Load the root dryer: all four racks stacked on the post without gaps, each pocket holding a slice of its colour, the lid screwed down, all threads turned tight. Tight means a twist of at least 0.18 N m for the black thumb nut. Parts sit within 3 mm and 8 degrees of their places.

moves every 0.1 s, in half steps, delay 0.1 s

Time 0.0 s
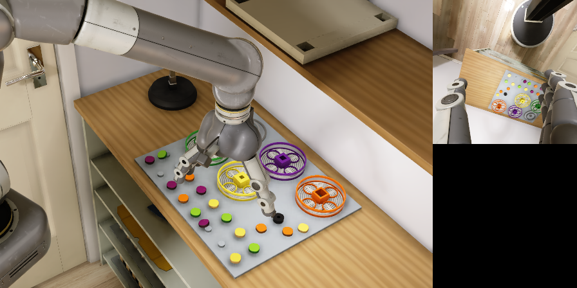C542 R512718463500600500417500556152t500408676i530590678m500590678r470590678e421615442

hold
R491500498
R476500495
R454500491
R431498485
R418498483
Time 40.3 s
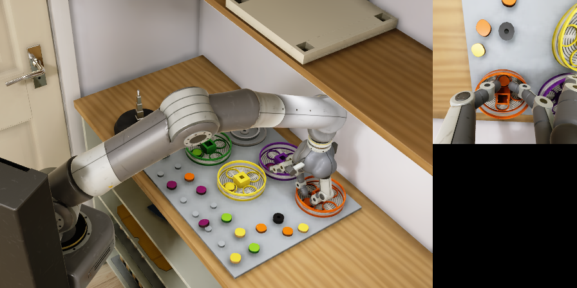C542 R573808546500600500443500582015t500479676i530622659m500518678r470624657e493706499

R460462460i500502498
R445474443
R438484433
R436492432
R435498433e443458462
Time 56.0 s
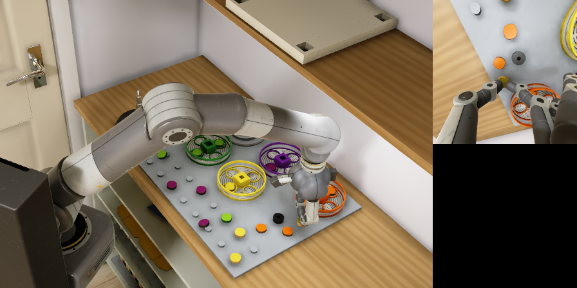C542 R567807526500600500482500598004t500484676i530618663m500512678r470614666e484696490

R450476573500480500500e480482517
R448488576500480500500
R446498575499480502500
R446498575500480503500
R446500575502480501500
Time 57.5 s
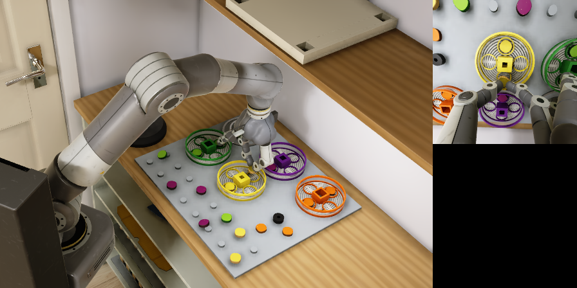C542 R536804570500600500442500582004t500484676i530614666m500512678r470613666e477690505

R502538504e522516501
R500536503e516512502
R499520502r500505496
R498508499t500501499i500502498m500498499
Rt500498499i500507494m500503499r500508493
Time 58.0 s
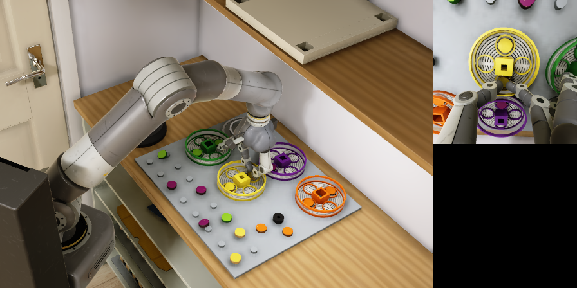C542 R536811571500600500442500582004t500484676i530614666m500512678r470613666e480693505

Rt500496500i500510492m500506500r500509492
R500500500t500495500m500506500r500509492
Rr500508493
Rt500498500r500507494
R500498500r500507494
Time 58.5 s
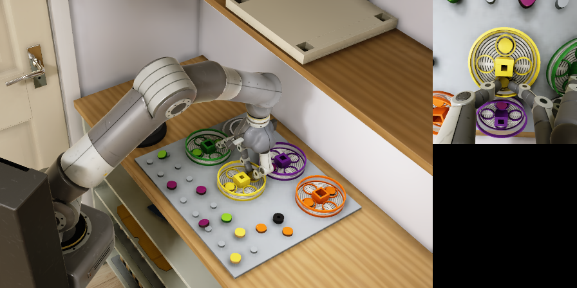C542 R536811571500600500442500582014t500480676i530624657m500517678r470618663e480693505

R500490500r500503497
R498480499r500504496
R485466494
R468454486
R442460474
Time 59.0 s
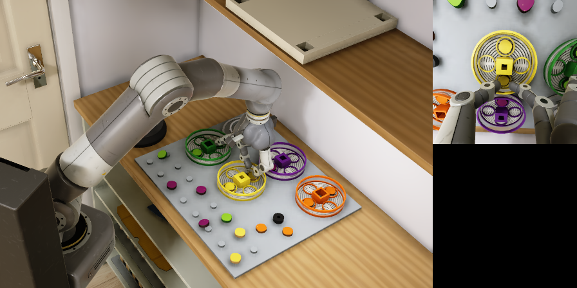C542 R535807570500600500443500582015t500480676i530625657m500518678r470624658e478691504

R419474464
R410486460
R408496459
R410506460
R418512463
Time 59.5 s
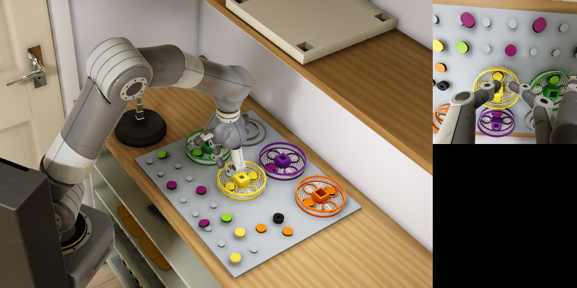C542 R513800561501600500442500582015t500480676i530625657m500518678r470625657e457678499

R442518474
R468522486
R489514494
R498504499
hold
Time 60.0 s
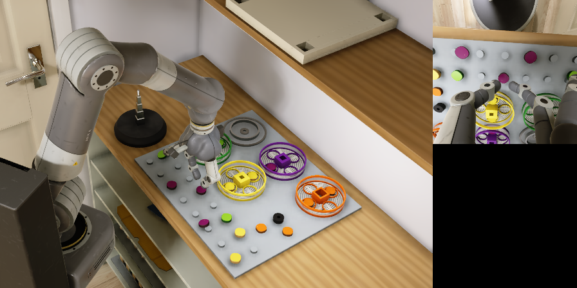C542 R500804555500600500442500582015t500480676i530625657m500518678r470625657e446674499

hold
R500518500
R497534500t500504500m500496500
R499532502t500505500m500495500
R500522500t500505500
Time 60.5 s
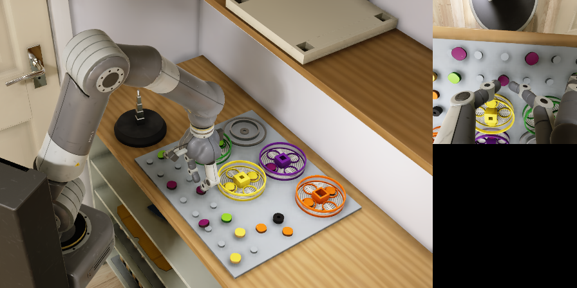C542 R499808555500600500442500582014t500480676i530625657m500518678r470625657e450675499

Rt500505500m500495500
Rt500501500m500498499
R499506502t500502499i500498502m500495498r500496504
Ri500496504r500494505
Ri500494505r500493506
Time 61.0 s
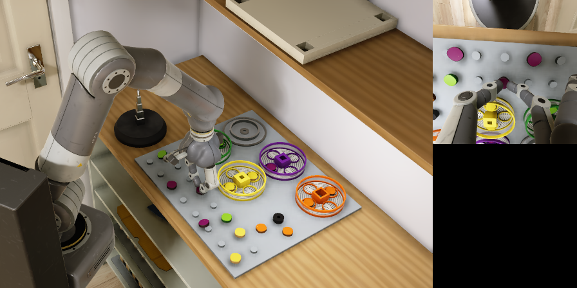C542 R500811555500600500442501582006t500484676i530624657m500514678r470624657e451676499

R500496500r500494505
R502486501i500496503r500493505
R514466508i500495503
R532452517i500495503e500500493
R557458531i500495504r500497502e535514496
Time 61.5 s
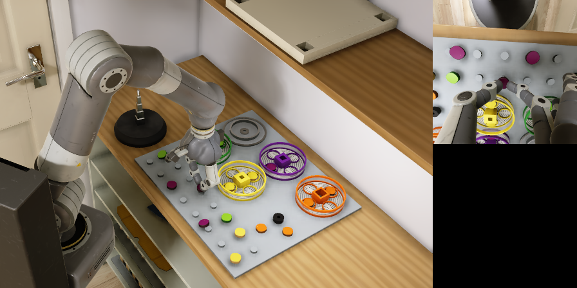C542 R501807556500600500442500582006t500484675i530616664m500513678r470614666e449675499

R579474542i500496503e566526505
R588488549e580536513
R589496552
R590498550
R590500550
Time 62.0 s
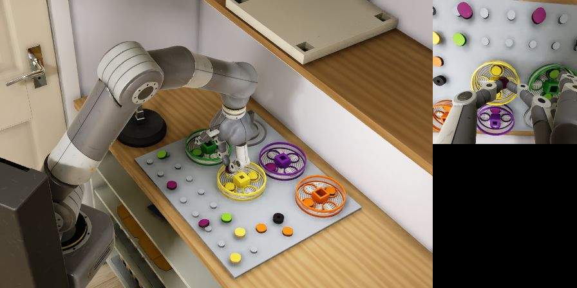C542 R522800567499600500442500582006t500484675i530610668m500513678r470611668e467683501

R588500549
R588500549
R590500550
R590500550
R586504549
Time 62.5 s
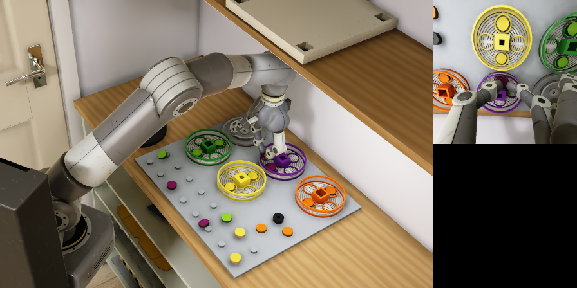C542 R547800581499600500443500582006t500484675i530610668m500513678r470611668e485699512

R579508545
R559514532
R536518519
R516510509
hold
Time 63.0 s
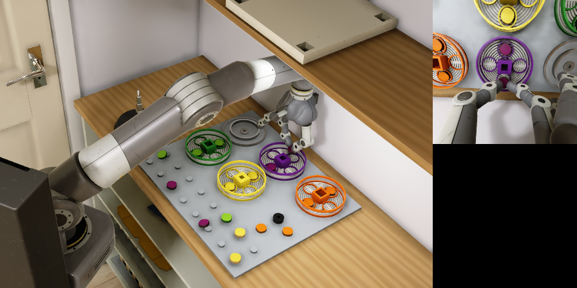C542 R565803591499600499443500582006t500484675i530610668m500513678r470611668e495716525

hold
R500498500501500498500
R500500500
hold
R500502500
